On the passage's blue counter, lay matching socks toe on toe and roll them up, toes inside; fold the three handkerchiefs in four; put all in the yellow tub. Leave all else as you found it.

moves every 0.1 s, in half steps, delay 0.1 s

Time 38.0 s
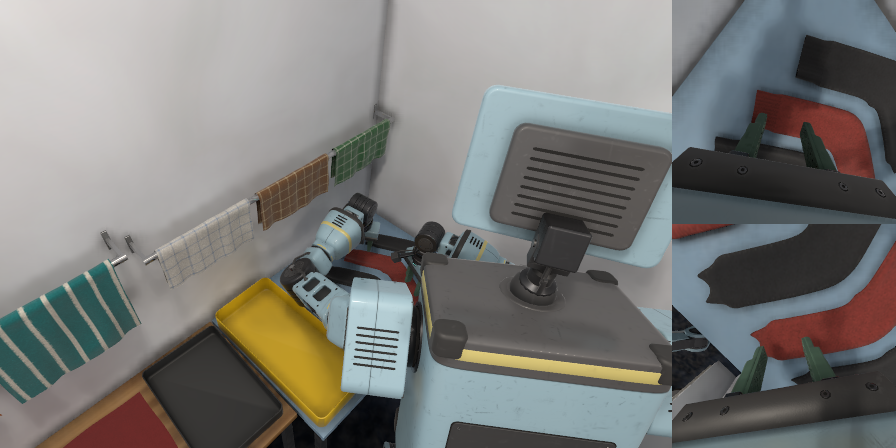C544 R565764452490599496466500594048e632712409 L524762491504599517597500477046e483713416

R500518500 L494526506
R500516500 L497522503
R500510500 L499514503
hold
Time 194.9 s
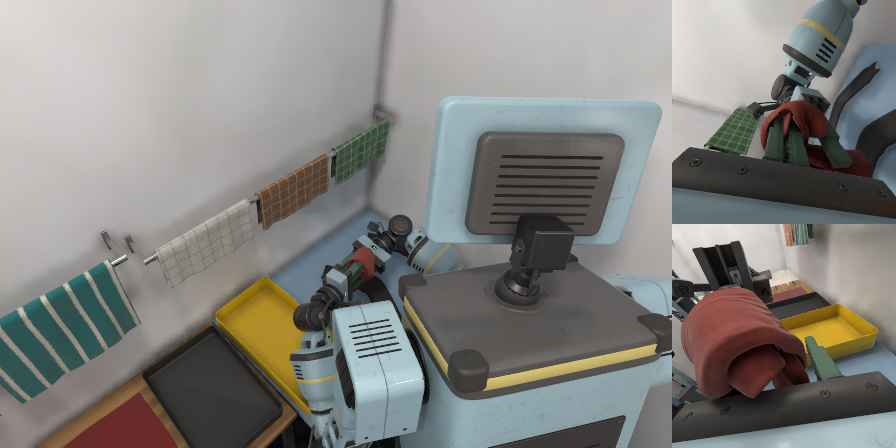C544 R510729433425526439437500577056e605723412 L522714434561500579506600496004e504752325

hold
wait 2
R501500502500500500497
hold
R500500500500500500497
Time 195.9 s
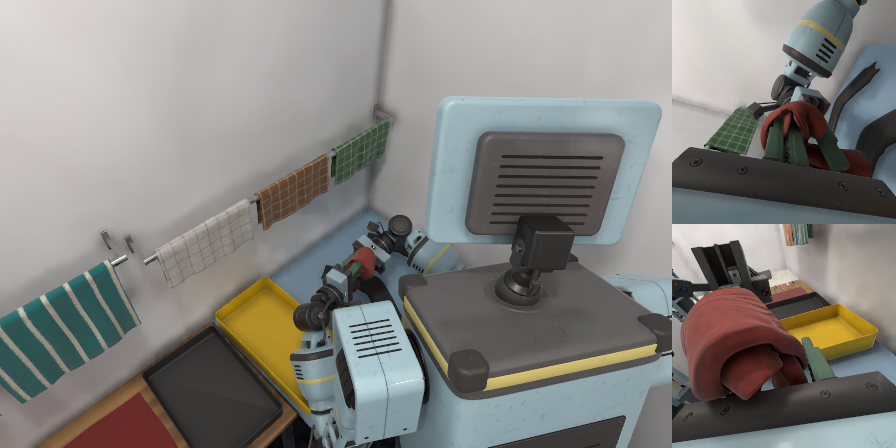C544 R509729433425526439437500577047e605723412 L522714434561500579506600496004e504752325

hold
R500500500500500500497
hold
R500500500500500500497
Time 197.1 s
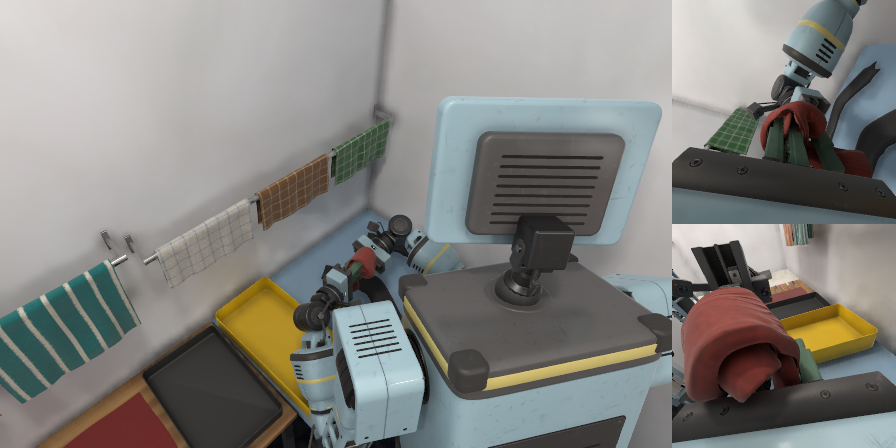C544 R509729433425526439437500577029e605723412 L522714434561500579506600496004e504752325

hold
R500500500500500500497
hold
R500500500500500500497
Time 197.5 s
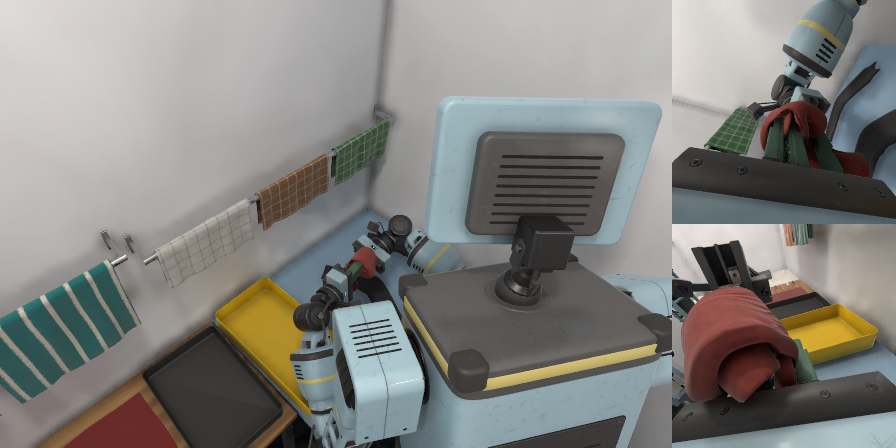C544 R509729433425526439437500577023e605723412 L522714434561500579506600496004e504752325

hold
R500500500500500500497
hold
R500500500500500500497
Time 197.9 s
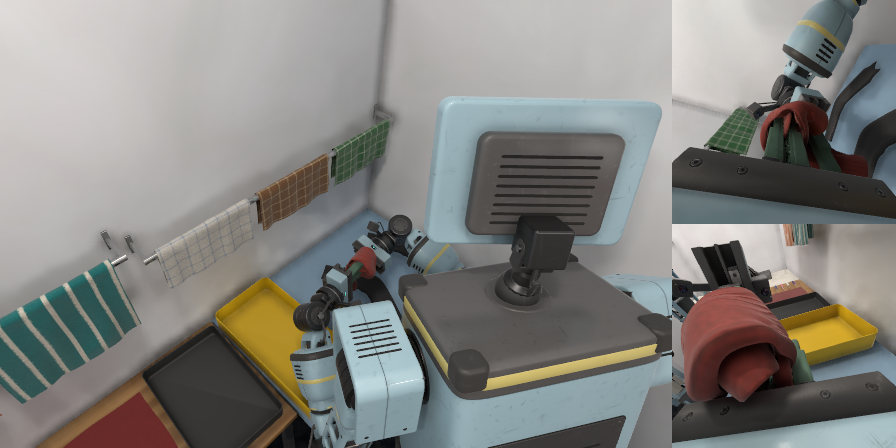C544 R509729433425526439437500577017e605723412 L522714434561500579506600496004e504752325

hold
R500500500500500500497
hold
R500500500500500500497
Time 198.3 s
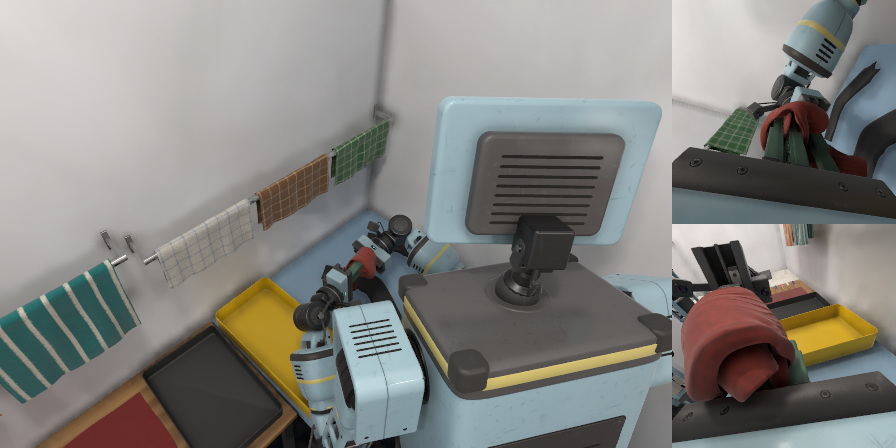C544 R509729433425526439437500577011e605723412 L522714434561500579506600496004e504752325

hold
R500500500500500500497
R502502499
R502506499
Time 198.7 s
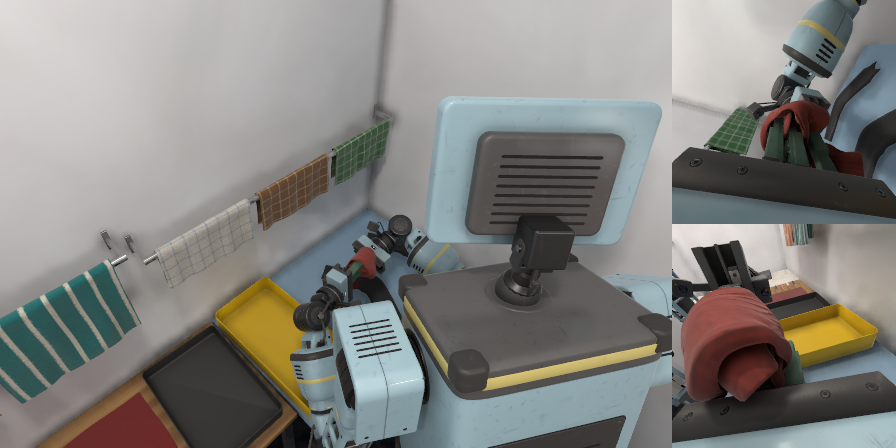C544 R509729433425526439437500577005e605723412 L522714434561500579506600496004e504752325

R504510499
R504510499
R504510499500500500509
R502510499
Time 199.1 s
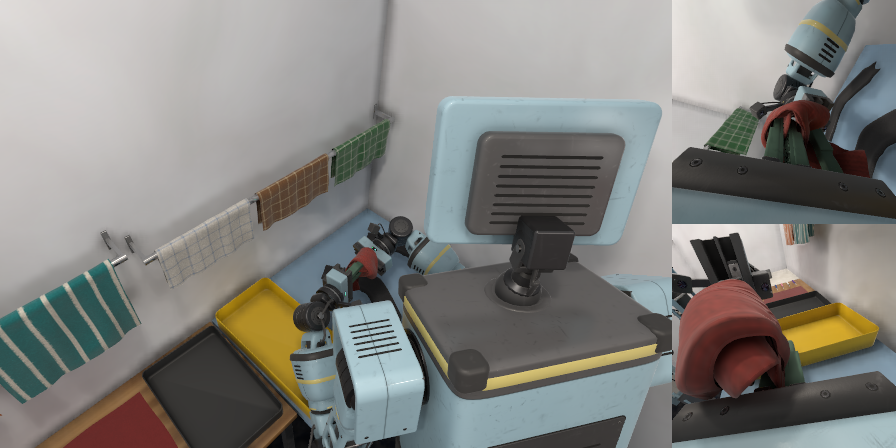C544 R510731433425526439437500577004e605724412 L522714434561500579506600496004e504752325

R502506499500500500509
hold
L500500500
hold
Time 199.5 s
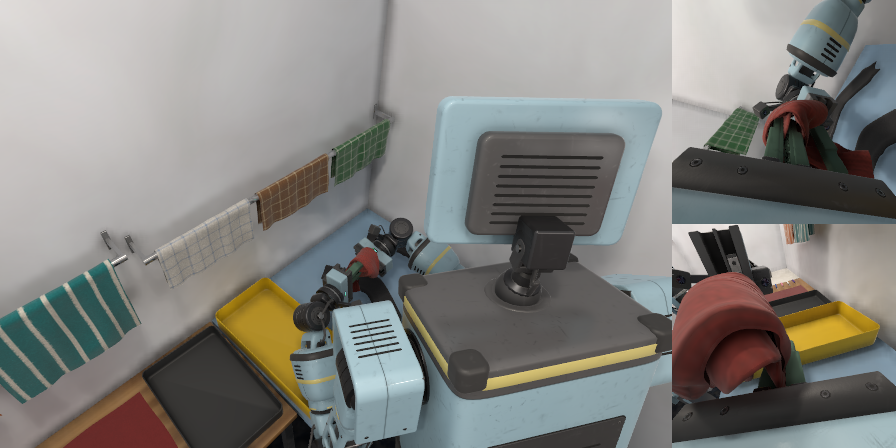C544 R511732433425526439437500577006e606724412 L522714434561500579506600496004e504752325

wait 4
L500500500514500516500
L500500500526500533500
L500500500531500540500
L500500500533500542500
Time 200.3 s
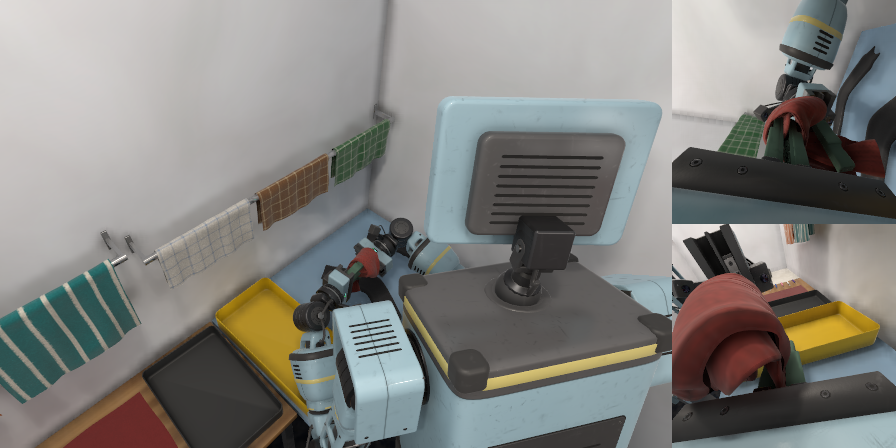C544 R511732433425526439437500577006e606724412 L522715434562500579490599508004e503751325

L500500500533500542500
L500500500532500540500
L500498500533500542500
L500500500533500542500
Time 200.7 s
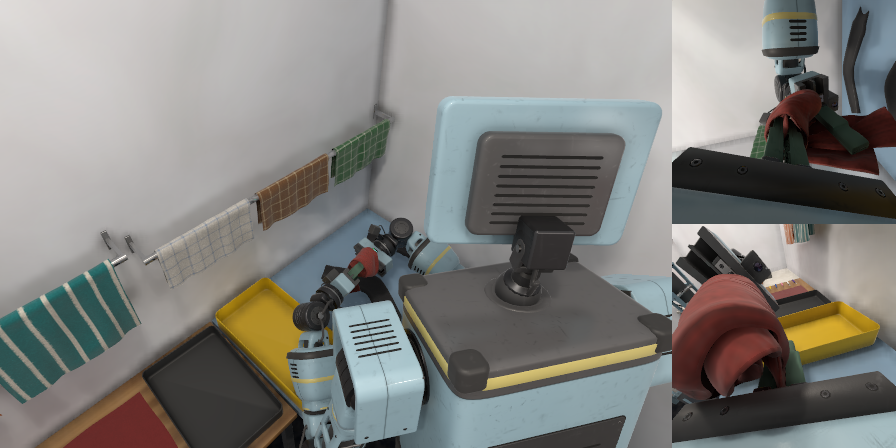C544 R511732433425526439437500577006e606724412 L522715434562500578461587531004e499750324

L500500500533500542500e493498498
R500502500 L502500499532500540500
L502500499532500540500
L500500500533500542500
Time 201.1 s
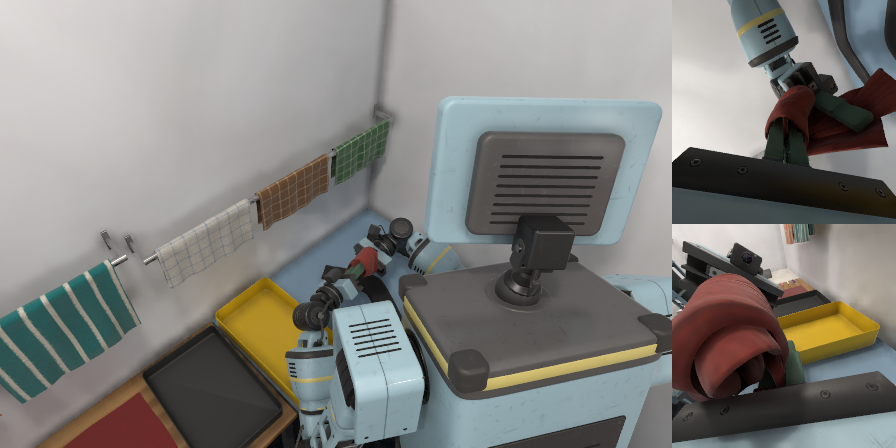C544 R511732433425526439437500577006e605724412 L522715434562500578438562549004e497750323

L500498500533500542500
L500498500535500541500
L500498500535500541500
L500500500533500542500
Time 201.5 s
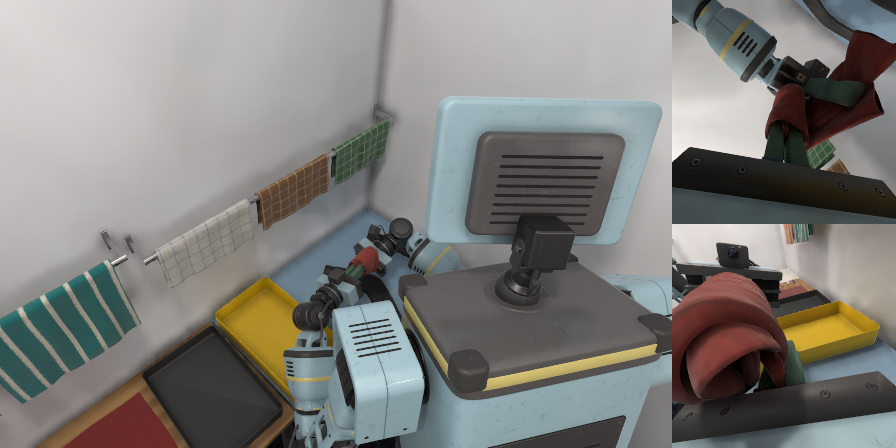C544 R511732433425526439437500577006e605724412 L522715434562500578426531559004e493749322

L500498500533500542500
L500498500532500540500
L500498500534500539500
L500498500535500541500
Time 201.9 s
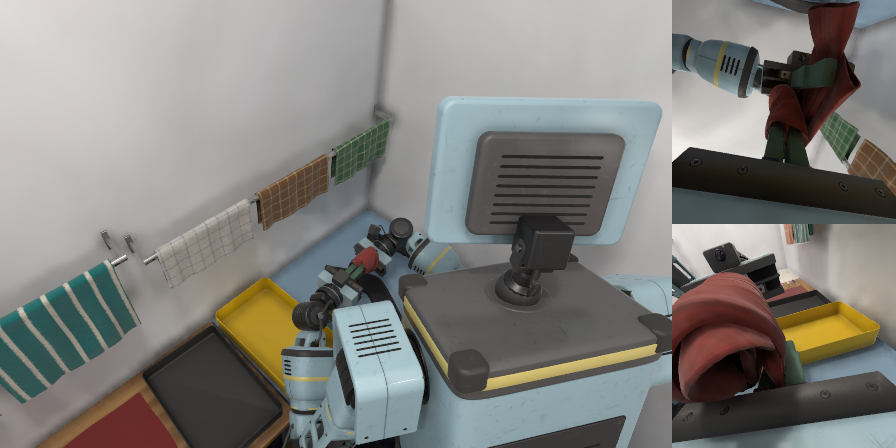C544 R511732433425526439437500577006e605724412 L522715434563501578422493562004e489748322

L500498500533500542500
L501498502533500542500
L503498501535502541500
L502498499535502541500
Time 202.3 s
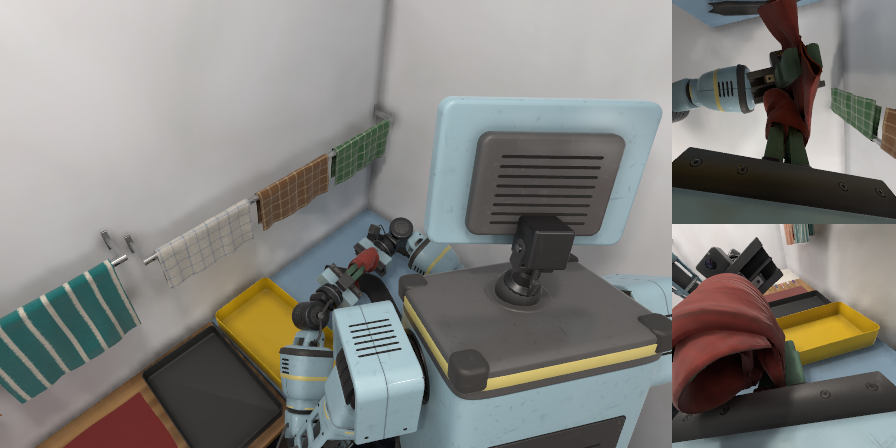C544 R511731433425526439437500577006e605724412 L522715434563501578432452556004e486746321

L500496500535500541500
L500496500534500537500e496498499
L500498500521500525500
hold
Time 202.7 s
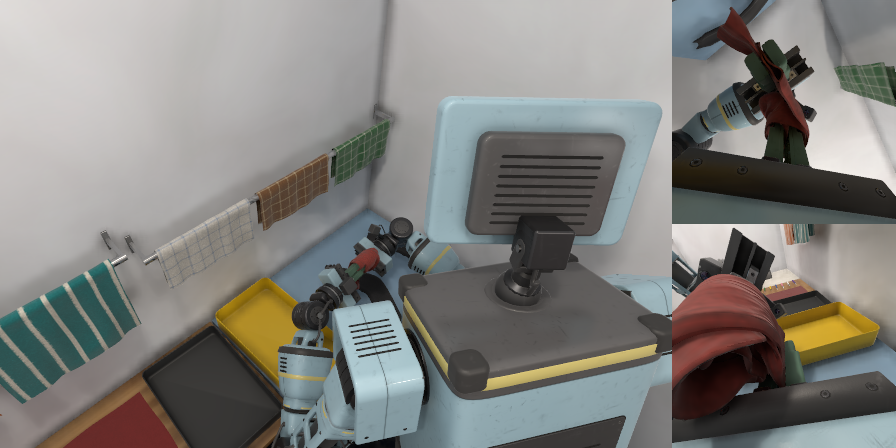C544 R510731433425526439437500577005e605724412 L522715434563501577450424542004e483745321

hold
hold
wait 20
L500498500516500516500
L500498500531502534500
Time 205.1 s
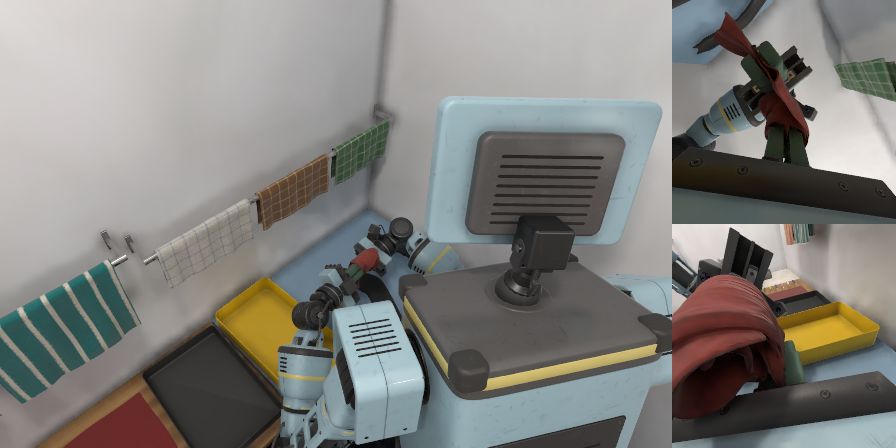C544 R510731433425526439437500577005e605724412 L522715434563501578451423541004e483745321

L500498500535502541500
L501496502535500541500
L503498501535500541500
L500498500535500541500
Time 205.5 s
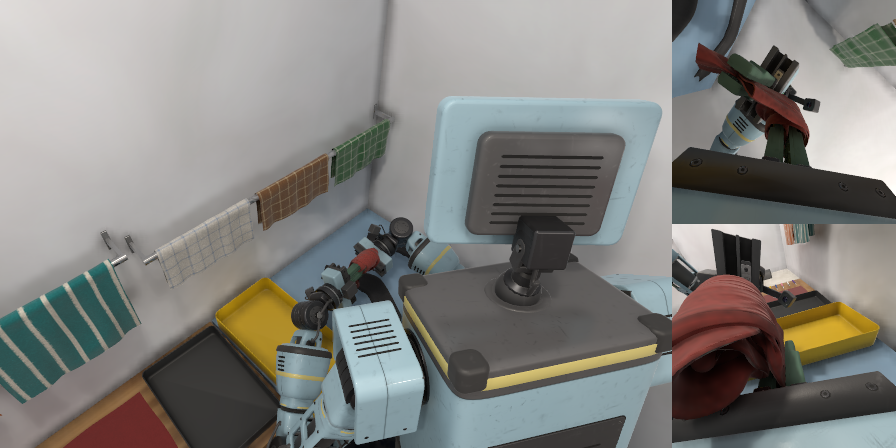C544 R510731433425526439437500577005e605724412 L522715434564501577472407525004e481744321

L500498500535500541500
L500498500535500541500
L500498500535502541500
L500498500534502539500
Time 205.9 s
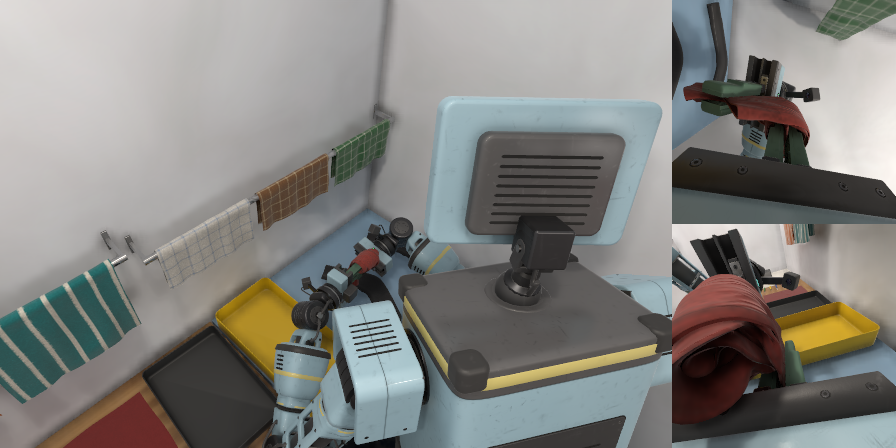C544 R510731433425526439437500577005e605724412 L522715434564501577505400497004e478743321

L500498500534500539500
L500498500535500541500
L502498499535500541500
L501498502532500538500e479488501
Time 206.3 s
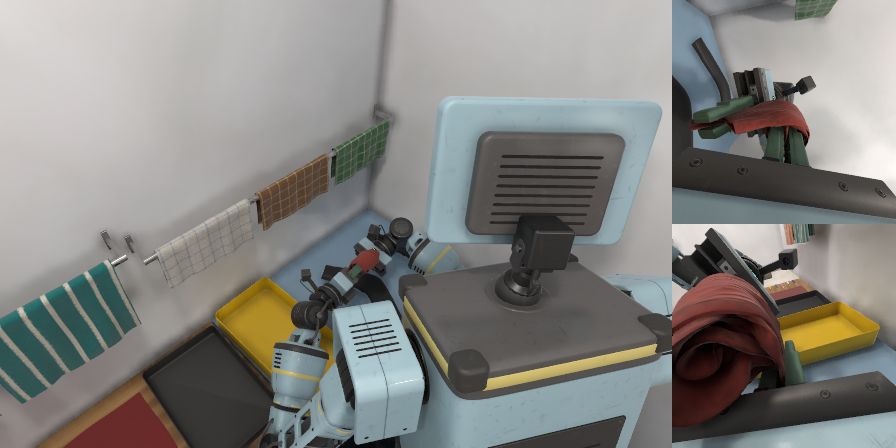C544 R511731433425526439437500577005e605724412 L522715434564501577530408476004e475741321

L500500500521500525500
L500500500
hold
hold
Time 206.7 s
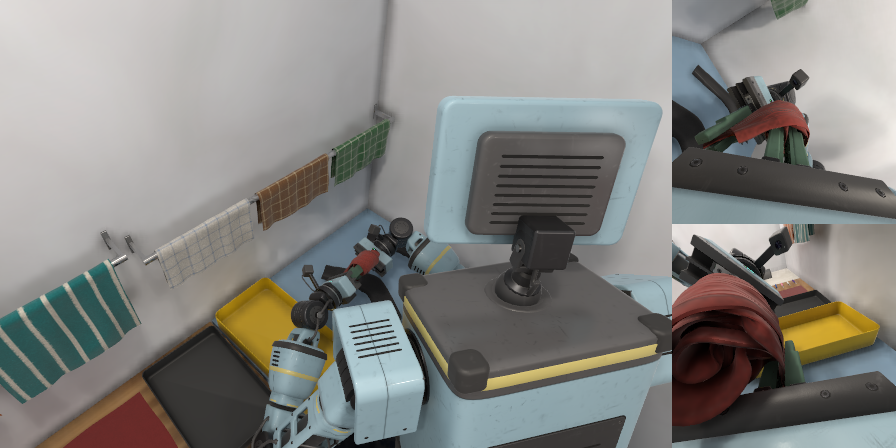C544 R510732433425526439437500577005e605724412 L522715434564501577549422460004e473739321

hold
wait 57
Le492496501
Le469482502
Le446464503
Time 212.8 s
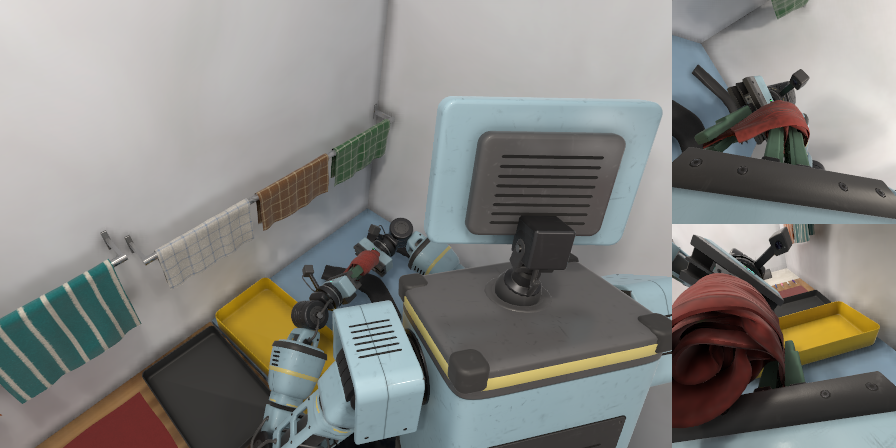C544 R511732433425526439437500577005e605724412 L522715434564501577549422460004e472739321

Le439452506
Le439448508
Le441448514
Le446448514
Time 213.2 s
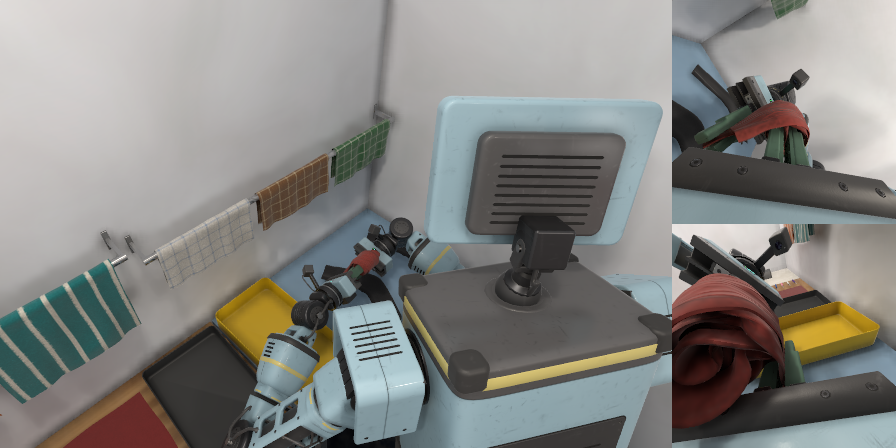C544 R511732433425526439437500577005e605724412 L522715434564501577549422460004e460730322

Le451446517
Le456446519
Le462452519
L500500500500500500500
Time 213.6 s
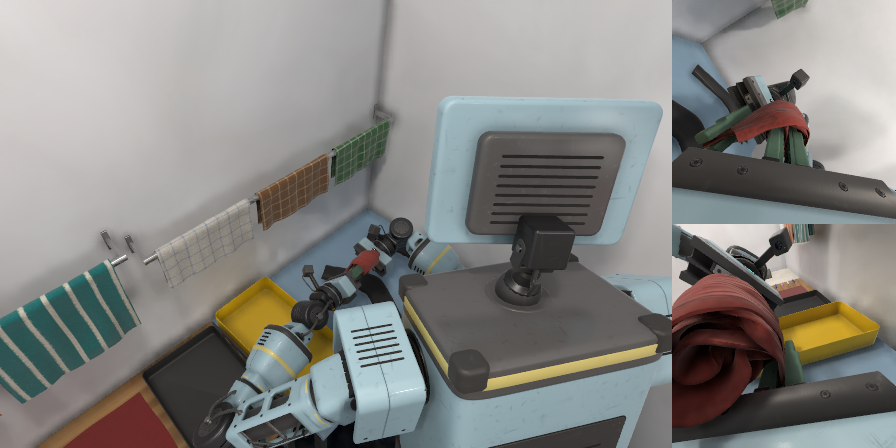C544 R511732433425526439437500577005e605724412 L522715434564501577549422460004e449719325

hold
hold
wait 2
L501498502507500508500e504506499
L505498503511500515500e494494508
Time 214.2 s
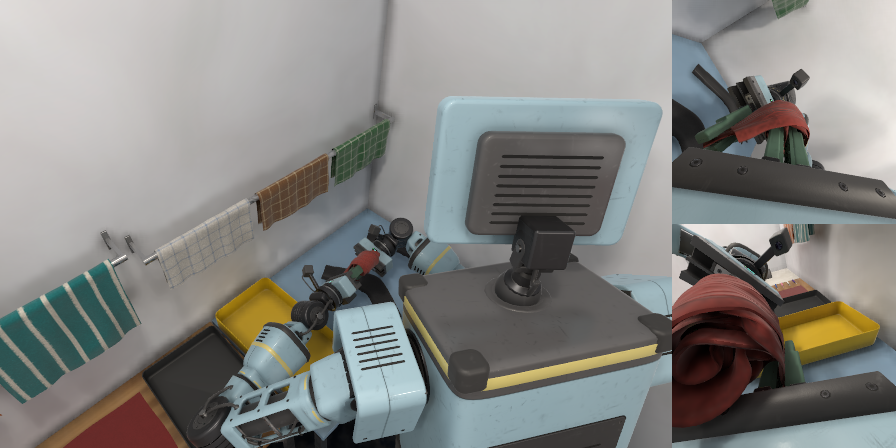C544 R511732433425526439437500577005e605724412 L522715434564501577548422460004e447715326

L503500501515500518500e467448528
L497500499520502521500e457430529
L496500499524502526500e478458516
L501500497524502528500
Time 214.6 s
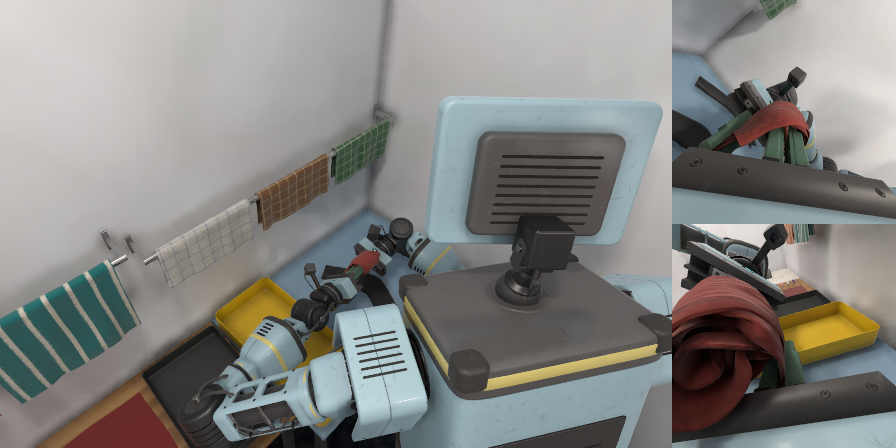C544 R511732433425526439437500577005e605724412 L522715434564501577558433453004e442707330

L502496499525500530500
R499502498500500500497 L500500500525500530500
L500500500525500530500
L500502500525500530500
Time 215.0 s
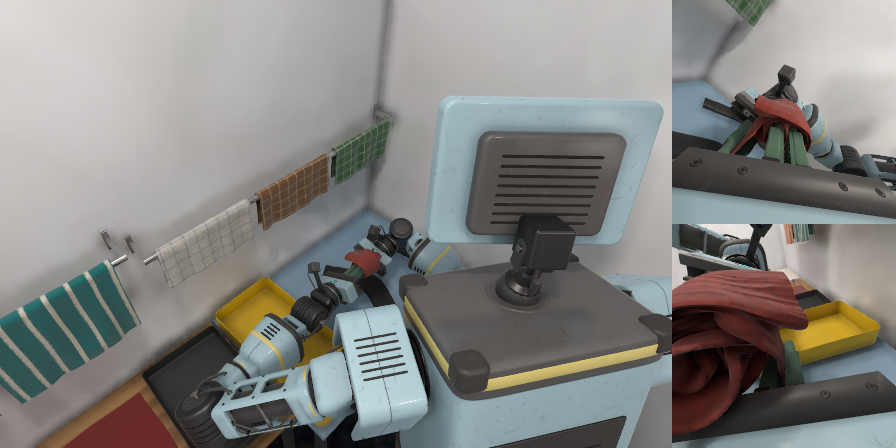C544 R511732433425526439437500577004e605724412 L523715434565501576568453443004e442707330

L500500500524500528500
L500500500524502528500
R500500500500500500509 L500498500525502530500
L500498500527500529500
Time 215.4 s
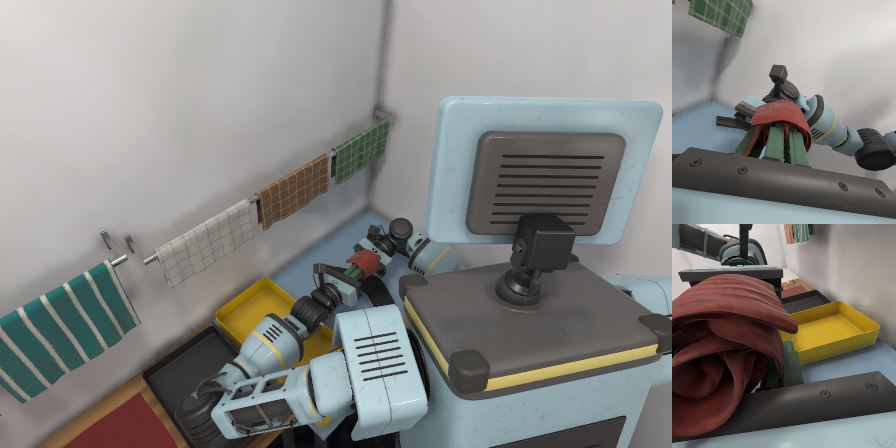C544 R510732433425526439437500577003e605724412 L523715434565502576575482436004e442707331

R500502500500500500509 L500498500526500527500
L500498500526500527500
L501498502525502530500
L501498502518502521500
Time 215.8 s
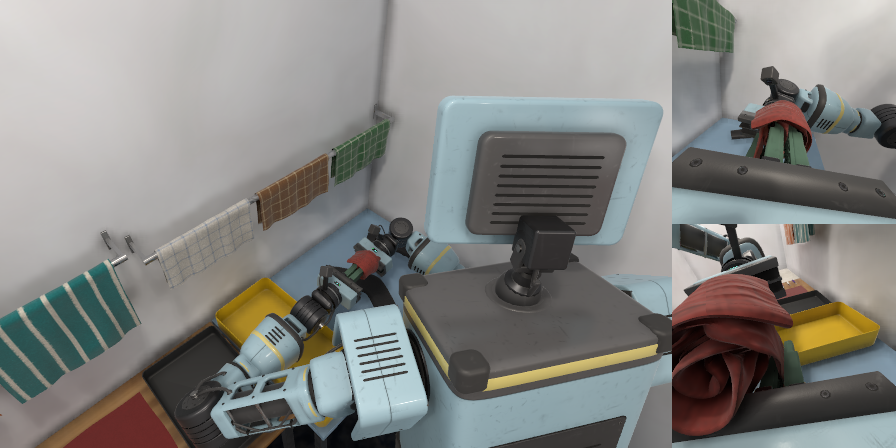C544 R510731433425526439437500577003e605724412 L522715434565502576576507435004e442707330

L500496500509500508500
hold
hold
L500496500503500501500
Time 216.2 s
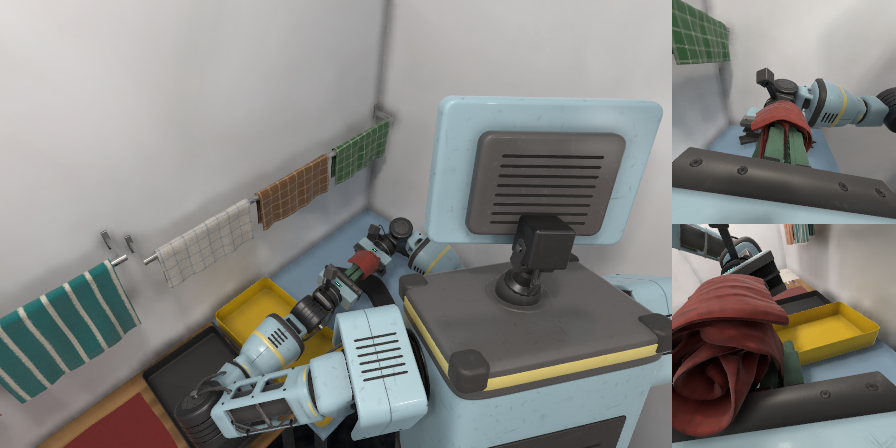C544 R510731433425526439437500577003e605724412 L522715434565502576573522436004e442707331

hold
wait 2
R502504499500500500510
R502504499500500500508
hold
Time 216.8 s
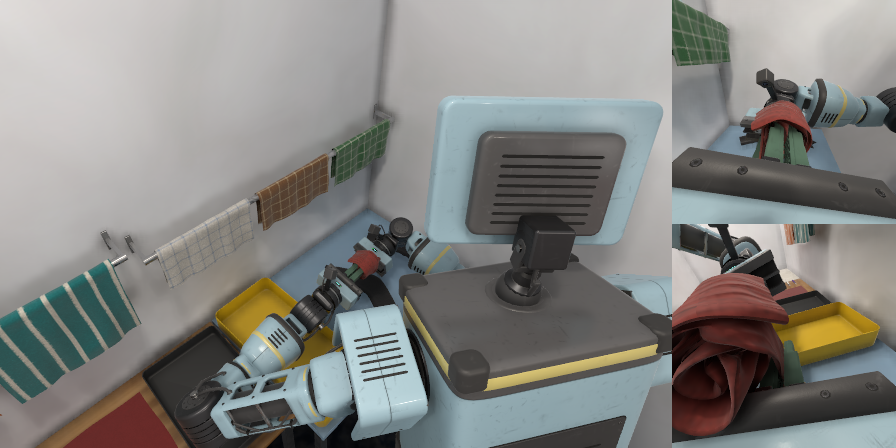C544 R510731433425526439437499577003e605724412 L522715434565502576573522436004e442707330

R501500502
R501500502500500500512
R501498502
R503498501500500500517
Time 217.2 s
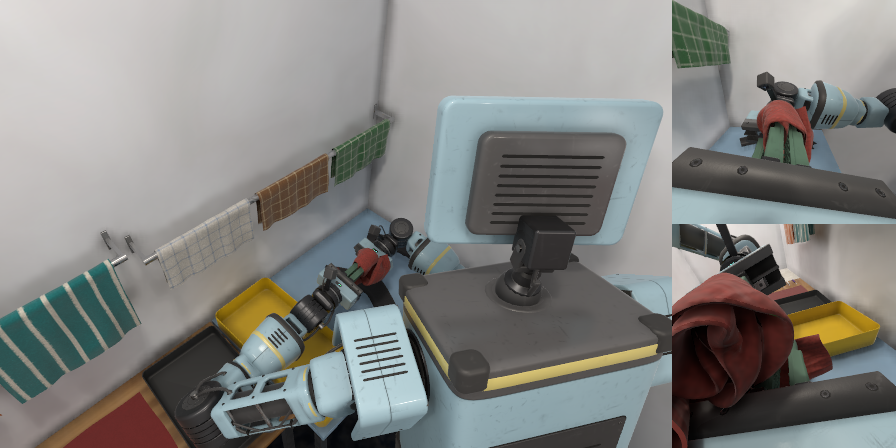C544 R511732433425526439437500577011e606724412 L523715434565501576573523436004e442707330

R509498508 L500502500
R518498515500500500509
R530496526
R539496533500500500509
